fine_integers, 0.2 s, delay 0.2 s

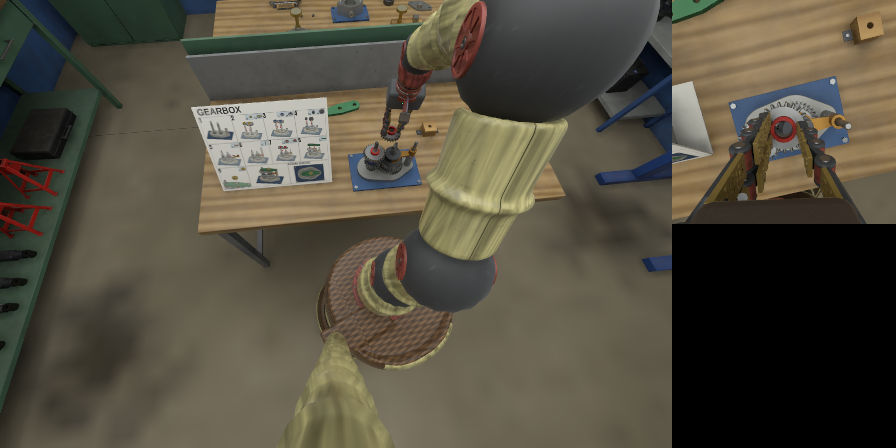R 446 -275 214, 16 -10 -98, -55 -83 -1, 30. Camera 23 163 841, 32 -17 -93, -47 -88 0
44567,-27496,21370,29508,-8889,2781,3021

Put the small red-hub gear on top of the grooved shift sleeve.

41465,-28325,21338,29322,-9320,2572,0
